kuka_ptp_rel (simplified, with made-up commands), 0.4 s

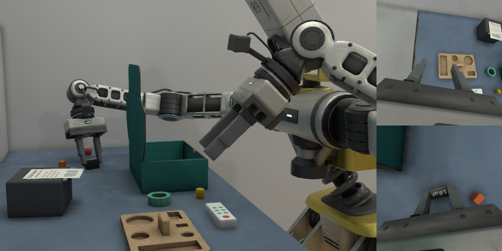R joints 81 46 -64 52 -83 106 -97, 529 -348 25, -11 39 -91, 96 27 0, 37. L joints 83 85 -48 123 -89 79 25, 428 326 192, 68 -18 -71, -26 -97 0, 57. Torso joints 232. Base. Camera 674 945 329, -32 -94 -16, -95 32 0

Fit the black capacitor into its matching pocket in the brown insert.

R: PTP_REL {A1 2.92, A2 -0.09, A3 0.59, A4 0.23, A5 0.32, A6 2.20, A7 3.52}
R: GRIP(0.0)
